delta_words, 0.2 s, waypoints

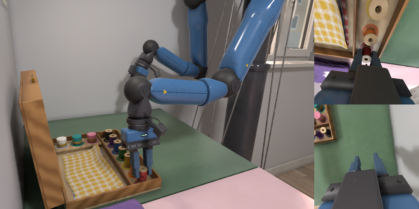R -116 263 1076, -40 89 -21, -47 0 88, 38. L -24 364 574, 8 98 -15, 88 0 47, 26. Base. Camera 410, 1 29 96, 100 -5 0

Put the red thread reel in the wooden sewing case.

L down 5 close 6
